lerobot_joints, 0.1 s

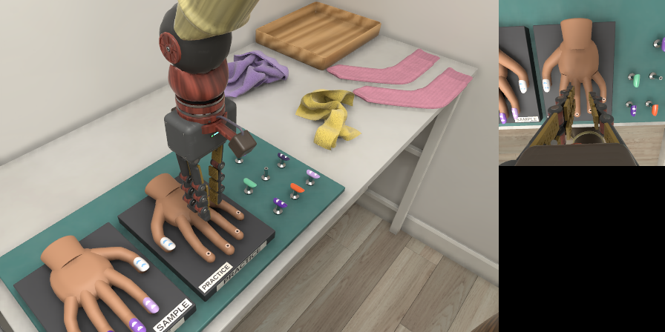R joints 22 22 31 91 1 35 0, 559 -207 105, 1 1 -100, -39 -92 -1, 25. Torso joints 258. Camera 358 181 586, 23 -69 -68, -94 -33 2
{"j1.pos": 21.7, "j2.pos": 22.0, "j3.pos": 31.1, "j4.pos": 91.4, "j5.pos": 1.0, "j6.pos": 35.0, "j7.pos": 0.2, "grip.pos": 19, "t1.pos": 257.8}

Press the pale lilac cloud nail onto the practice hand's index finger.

{"j1.pos": 27.2, "j2.pos": 20.7, "j3.pos": 31.8, "j4.pos": 92.9, "j5.pos": 0.5, "j6.pos": 34.2, "j7.pos": -4.9, "grip.pos": 19, "t1.pos": 257.8}
